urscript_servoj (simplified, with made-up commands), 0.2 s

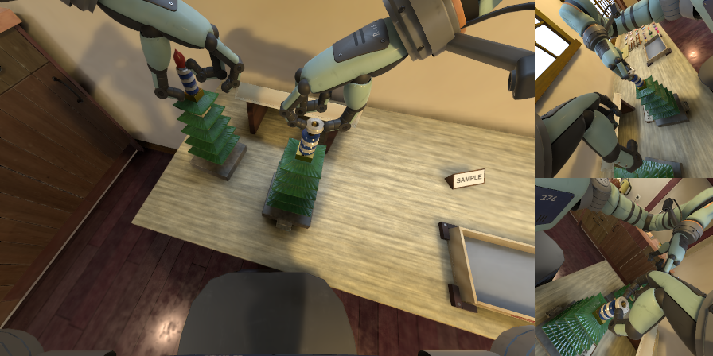R joints 102 69 -45 126 138 -83 27, 384 -60 273, 1 2 -100, 11 99 2, 11, tips 15 23 90, 15 55 92, 5 37 53. L joints 98 66 -37 119 139 -95 35, 420 81 294, 0 0 -100, -24 97 0, 30, tips 12 -10 91, 13 -69 91, 5 -37 62. Torso joints 129. Base. Head 0 46. Camera 218 0 452, 46 0 -89, 0 -100 0
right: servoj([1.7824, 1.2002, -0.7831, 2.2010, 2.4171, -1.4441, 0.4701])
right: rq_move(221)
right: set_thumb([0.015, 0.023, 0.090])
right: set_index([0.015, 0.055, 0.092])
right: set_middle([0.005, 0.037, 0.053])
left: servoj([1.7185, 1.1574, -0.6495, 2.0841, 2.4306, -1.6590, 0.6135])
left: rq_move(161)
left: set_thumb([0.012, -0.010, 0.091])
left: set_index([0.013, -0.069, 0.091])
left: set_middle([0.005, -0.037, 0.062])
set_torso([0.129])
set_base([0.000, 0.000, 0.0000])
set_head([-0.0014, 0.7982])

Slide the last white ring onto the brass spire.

right: servoj([1.7641, 1.2010, -0.7854, 2.2178, 2.3950, -1.4299, 0.4687])
right: rq_move(255)
right: set_thumb([0.015, 0.027, 0.088])
right: set_index([0.016, 0.048, 0.089])
left: rq_move(160)
left: set_middle([0.006, -0.037, 0.062])
